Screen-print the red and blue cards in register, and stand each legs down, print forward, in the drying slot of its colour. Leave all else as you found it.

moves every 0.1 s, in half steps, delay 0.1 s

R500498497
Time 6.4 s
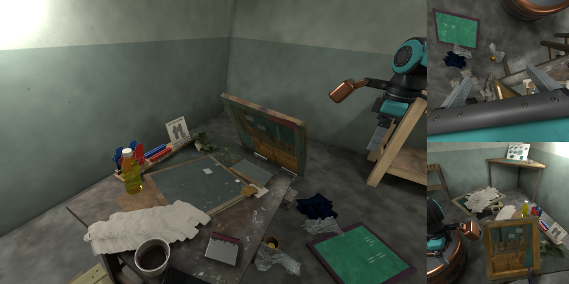C531 R619570381500600500429500429110

R486494489
R465488476
R431480456
R398474438
R373470423
R357472416
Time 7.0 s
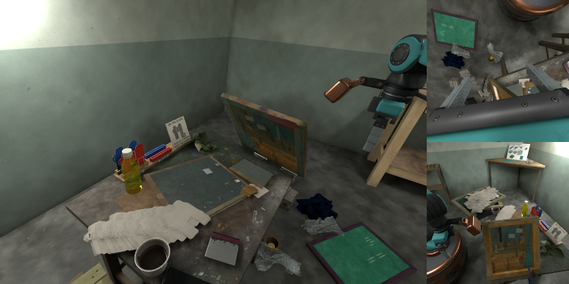C531 R610568375500600500429500429110

R349474413
R345480412
R342484415
R340488416
R340494419
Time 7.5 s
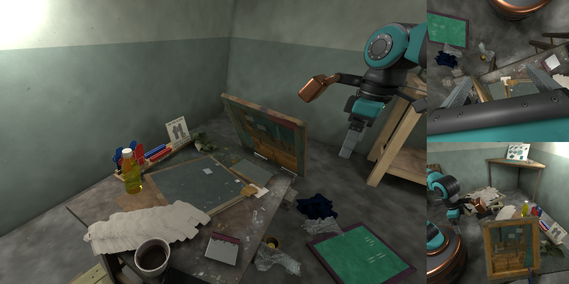C531 R582564360501600500429501429110

R340500419
R339506421
R339510423
R336516426
R336520429
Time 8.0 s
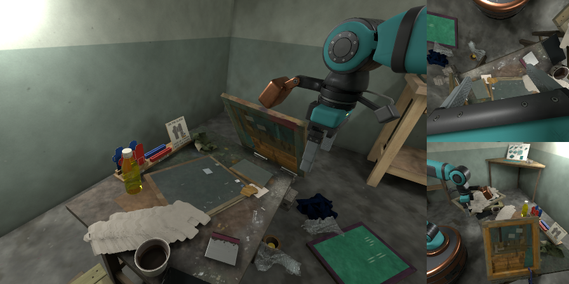C531 R549565345501600500429501429110

R337526433
R340530436
R359530443
R387526455
R421518469
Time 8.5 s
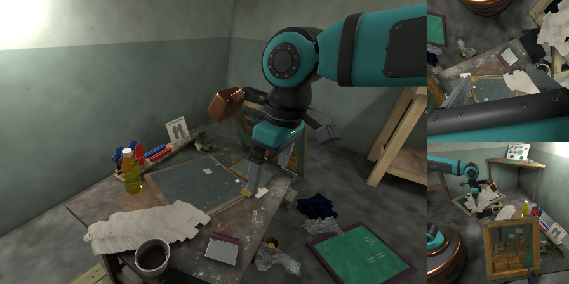C531 R523570334501600500429501429110

hold
hold
hold
hold
hold
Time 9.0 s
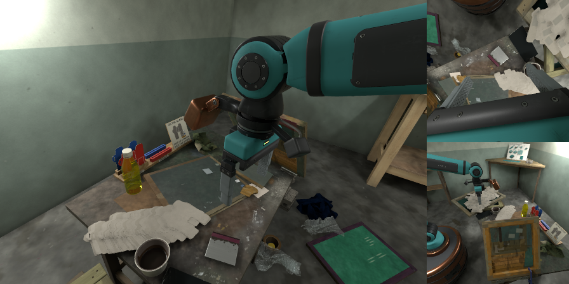C531 R516571332500600500429500429110

hold
hold
R501496499
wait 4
E491508
E473524
E456540
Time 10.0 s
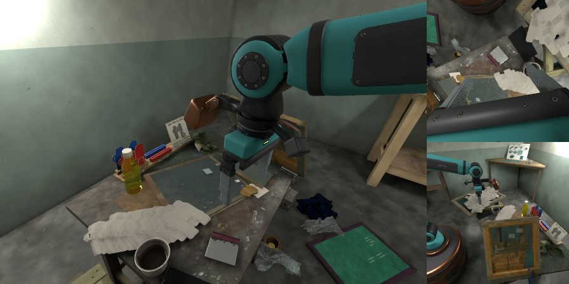C531 R516571332500600500429500429110

E455542
hold
hold
hold
hold
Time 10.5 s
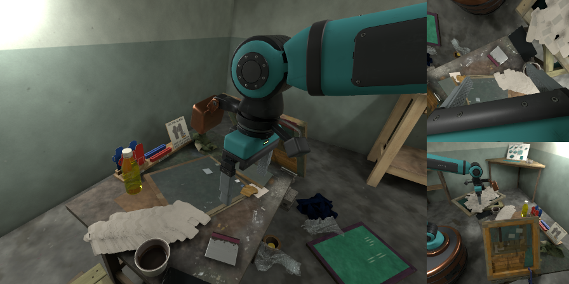C531 R516571332500600500429500429110

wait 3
E501506
E505528
E512561
E519597
E525623
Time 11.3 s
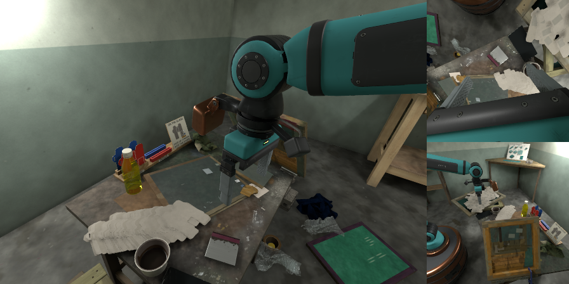C531 R516571332500600500429500429110

E528635
E527629
E522605
E514569
hold
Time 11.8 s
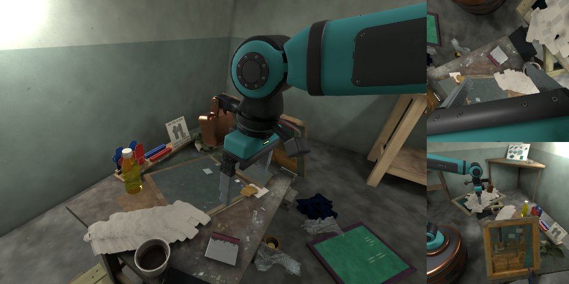C531 R516571332500600500429500429110

hold
hold
hold
hold
hold
R486508517518496501475
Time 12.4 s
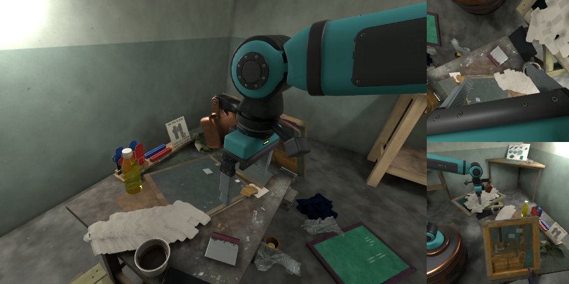C531 R516571332500600500429500429110

R467522538538492501500
R439542569562490506500
R414554592578488511500
R395564607580486523500
R383566609574486534500
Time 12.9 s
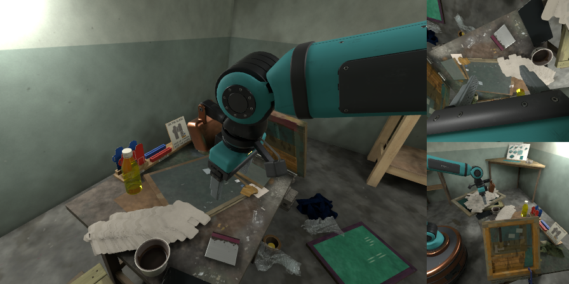C531 R503580346494592538433524430085

R376568608560482545500
R374568603546478553500
R372572598531474554500
R372572595521470555500
R373572593513464554500
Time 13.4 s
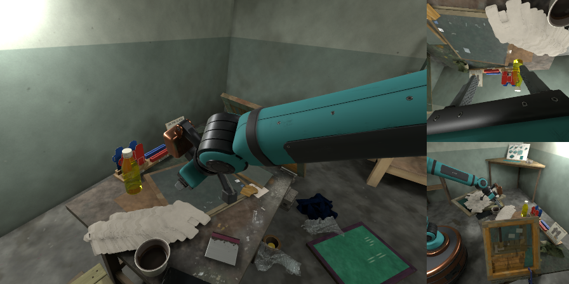C531 R482592363465575556434523428085

R374572594509462554500
R377572593509458553500
R377570593508458552500
R381566592509458553500
R390562587508462552500
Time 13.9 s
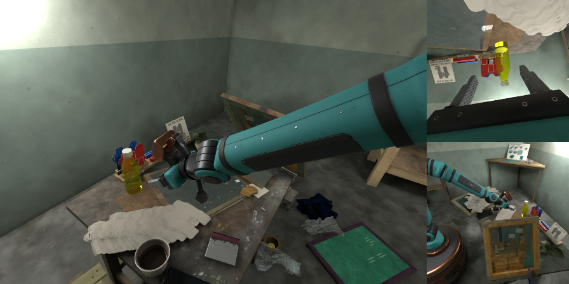C531 R458605380430555547449508414085

R407552571506466545500
R431540553504472537500
R458524533
hold
R492502508500494506500
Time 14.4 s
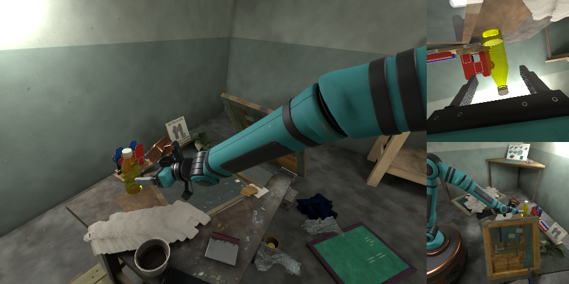C531 R445613390414537534463501407085

hold
hold
R500498500
R496500501
R478504509
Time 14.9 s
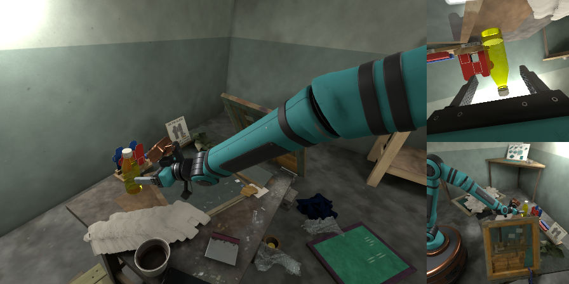C531 R445613391413536533464500407085

R455508517
R431512526
R418514531
R420510531
R431508526
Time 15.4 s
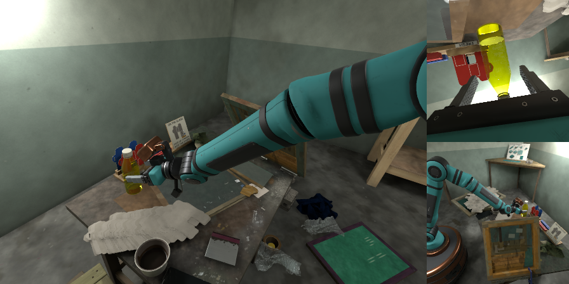C531 R432616396413536533464500407085

R453504518
hold
hold
hold
hold
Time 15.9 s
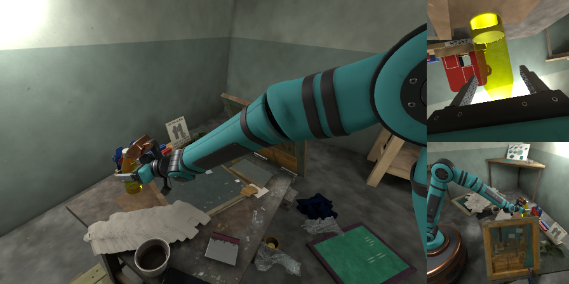C531 R428616398413536533464500407085

R502498499500502500494
hold
R502496499500500500494
R501496497500500500494
R501496497500500500494
R501498497500500500494
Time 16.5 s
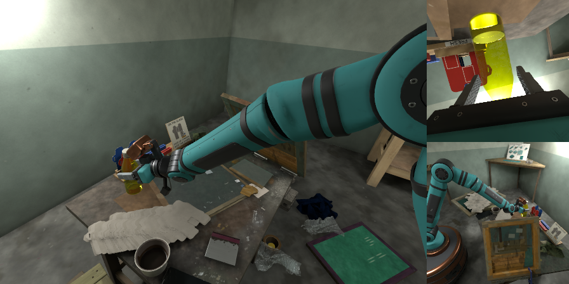C531 R428616398413536534464500407069

R500498500500500500494
R500498500500500500494
R500498500500500500494
R502496499500500500494
R502496499501500502494
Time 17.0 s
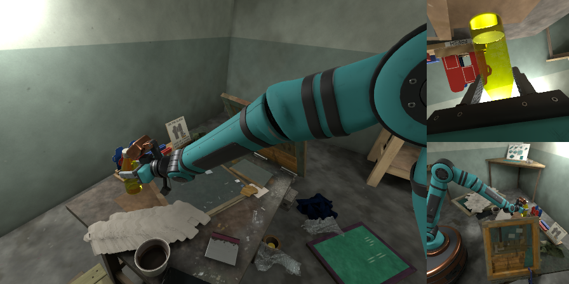C531 R427616398413536534464500407055

hold
R502496499500500500494
R502498499500500500500
R500496496500500500494
R493486483
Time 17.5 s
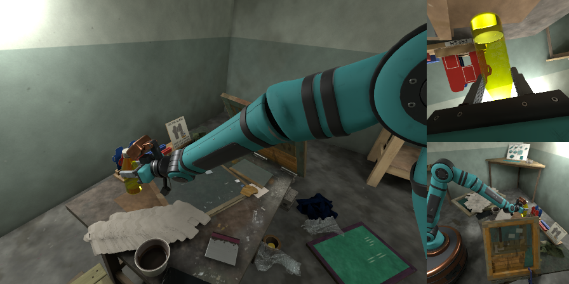C531 R428616398413536534464500407050

R484476463500500500494
R466474434
R455482410500500500504
R460500419
R471516443
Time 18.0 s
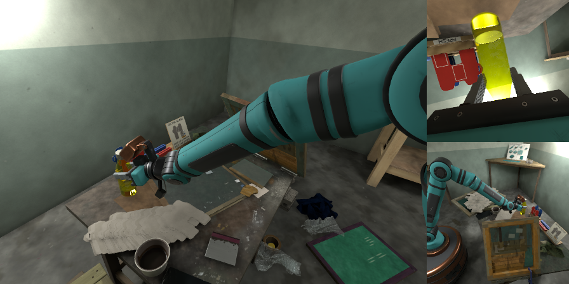C531 R423614389413536534464500407048

R487518473
hold
hold
hold
hold
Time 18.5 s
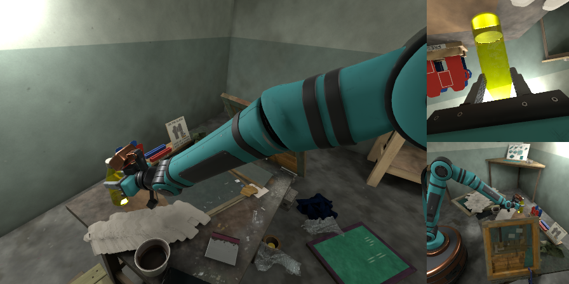C531 R420616384413536534464500407048

R502498499500500500537
hold
hold
hold
R506496498
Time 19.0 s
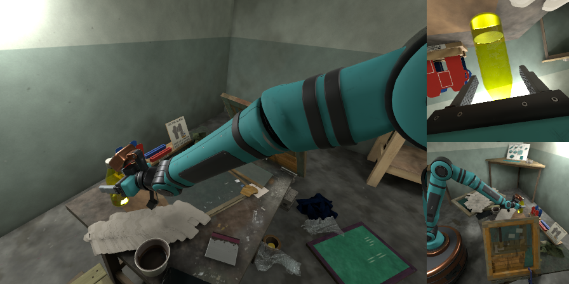C531 R420617384413536534464500407085

R528490489
R557484480501500502525
R596472478501502502500
R626464488501506504500
R637458526504516509500
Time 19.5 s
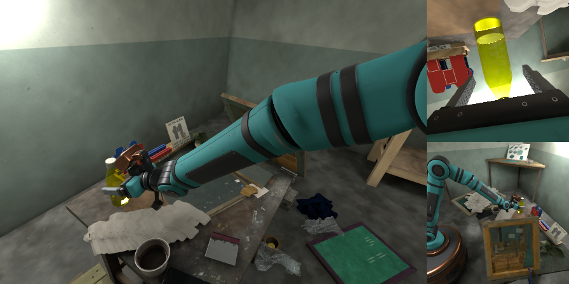C531 R431614381413535535463500407110

R628456572506524515500
R590466618508530520500
R544476647513532523500
R485494646513528522500
R442506632513524520500
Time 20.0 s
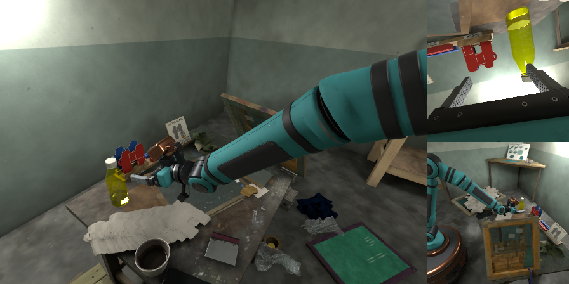C531 R446608400416523550449499414110

R427512597512518516500
R433512566509512511500
R456508534
hold
R489500505
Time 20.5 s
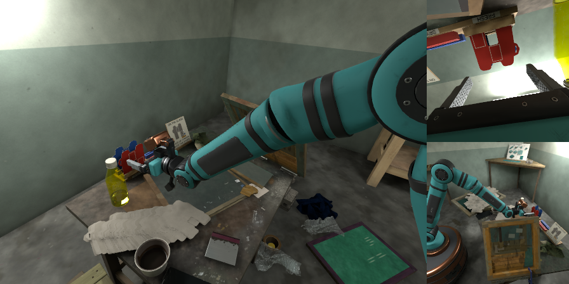C531 R436610413419515557442500418110

R496498501501500502500
hold
R500498500
R498498501
R486498512
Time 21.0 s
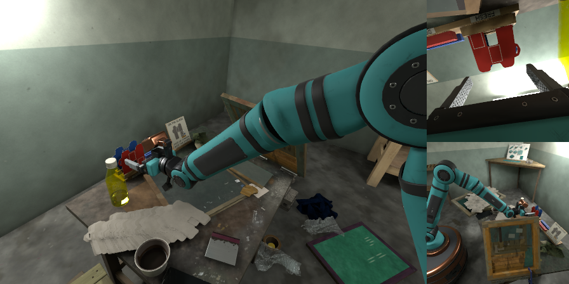C531 R435611413419514557442500418110

R470500524500502500500
R454504535
R445506539
R448506537
R456502532
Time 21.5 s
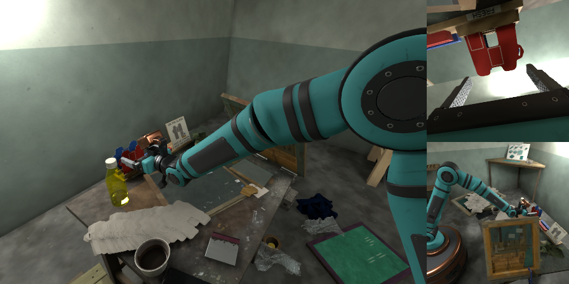C531 R427612419420514558442500419110

R471500521
hold
hold
hold
hold
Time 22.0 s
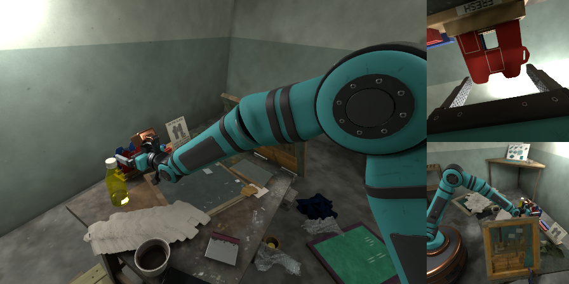C531 R424612421420514558441500419110

R502498499501500502496
hold
R502498499500500500496
R502498499500500500500
R502498499500500500496
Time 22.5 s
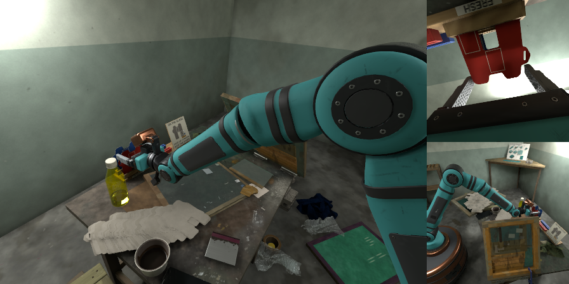C531 R424612421420514558442500419102

hold
R500494500
R500474500
R501448502499500498500
R508424501496502495500
R524416502492506486500
R564442503479514468500
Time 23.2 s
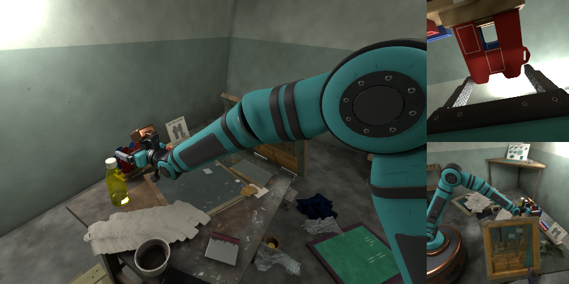C531 R424606422420515558441500419102

R608478503467522448500
R650516500455528434500
R673540495446530426500
R682556491443530425500
R686566487439530425500
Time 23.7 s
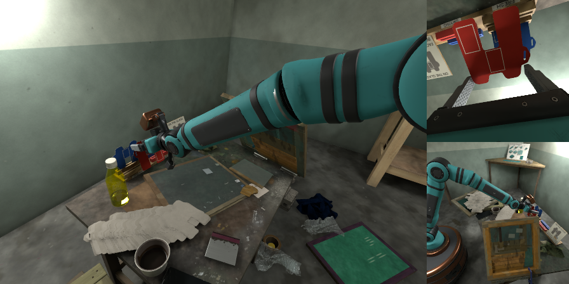C531 R448606422443557559430505429102

R688574486439526429500
R684580482438524432500
R679586479435520438500
R670590476431518445500
R664594473429516453500
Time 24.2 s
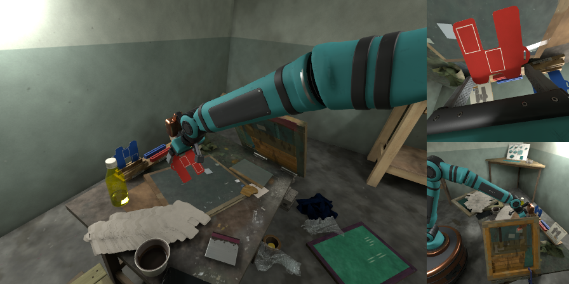C531 R482621419483592535423509437102

R649592473430514463500
R622580475438512471500
R592562480452510480500
R555538487468506489500
R529518492
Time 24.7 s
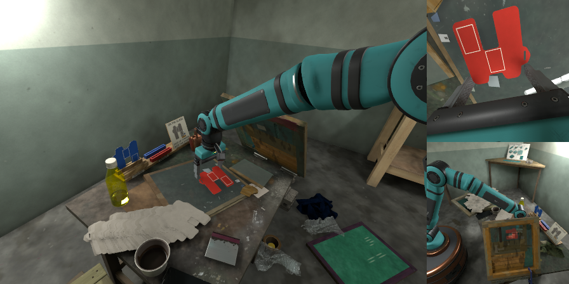C531 R504635415502600499419501441102

hold
hold
hold
hold
R508506499
R515512496500502500500
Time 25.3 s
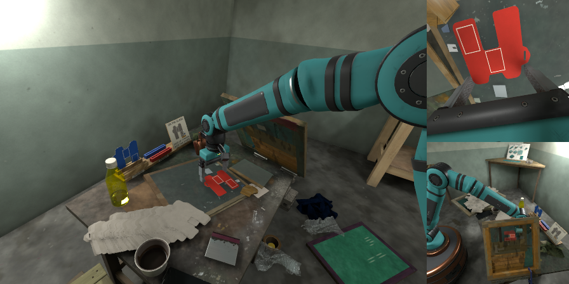C531 R505636415503600496419500441102

R518516496
R516512495
R511508495
R507502497
hold
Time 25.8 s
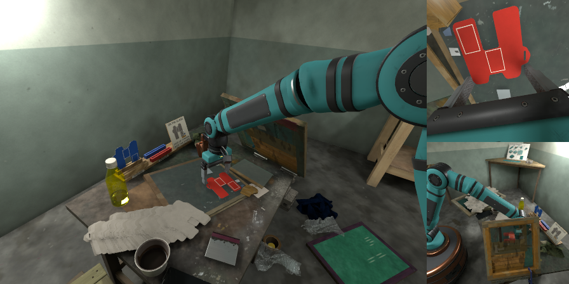C531 R508639415503600496419500442102

R501500498
hold
hold
R500500497500500500510
hold
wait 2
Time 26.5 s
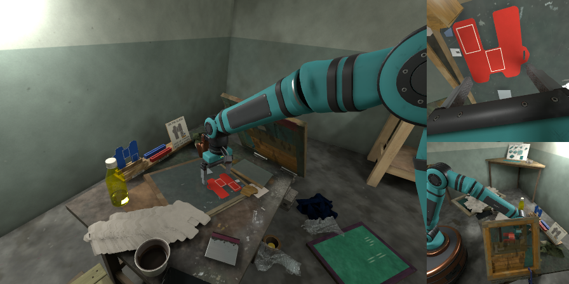C531 R508639415503600496419500442110

R501486498
R502460497
R506424487500498500496
R515386469
R523364450500496503496
R530350438500496503500
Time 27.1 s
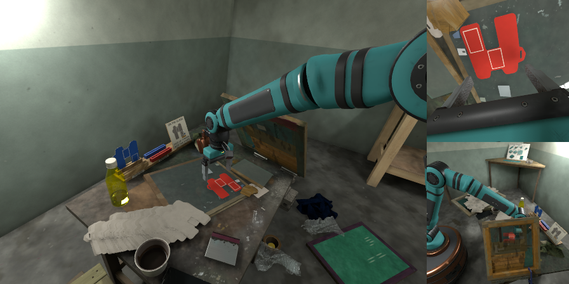C531 R509628413503600496419500441102

R535346431500494503496
R535344429500494503500
R535344429500494503496
R537344428
R538344428500494503496
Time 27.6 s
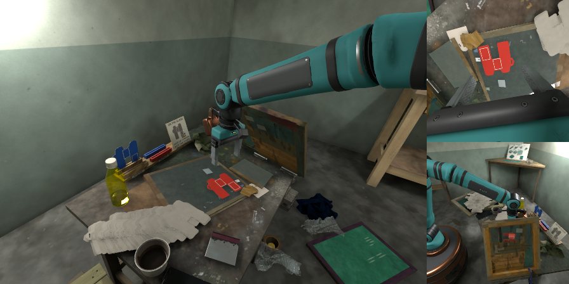C531 R516598399500600497421498438094

R540344430499492504500
R546346435500482510496
R560350445501468518500
R575364461501450530496
R590382479503430541500
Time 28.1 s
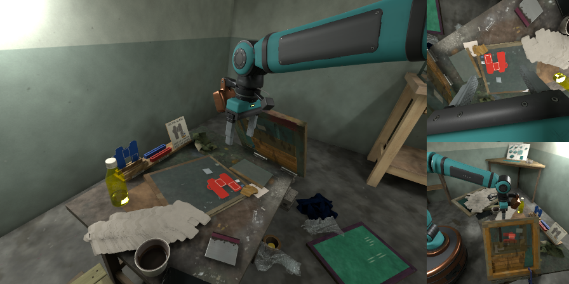C531 R524572389495600497428494431082

R598406497503416550496
R601428511505408555500
R602442519505404558496
R603450523507402558500
R603454523506402561496
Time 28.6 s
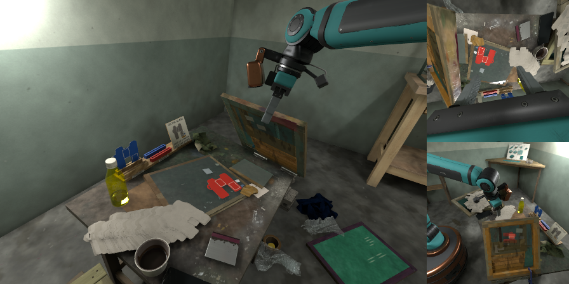C531 R543556390464592487485480403074

R607458524507402560500
R610476527507404560496
R615508531505408557500
R613548535503418551496
R606586537500432541500
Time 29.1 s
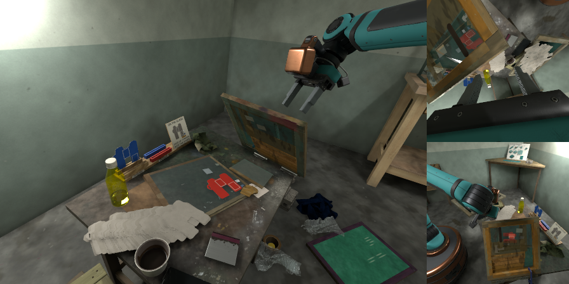C531 R562552394448578465544489411062

R581608527500450532500
R548612508500466522500
R514598488500480513500
R488576474
R479552473499494501500
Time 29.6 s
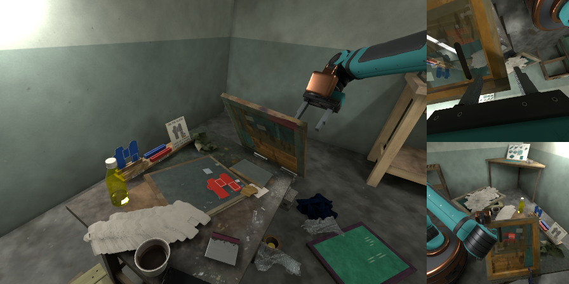C531 R573570398446568451568500426062

R484530479
hold
hold
hold
hold
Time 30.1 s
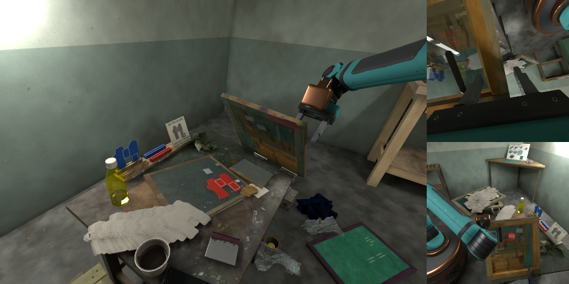C531 R571576395447568449569500428062

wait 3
R498496496
hold
hold
R500498497500500500460
hold
hold
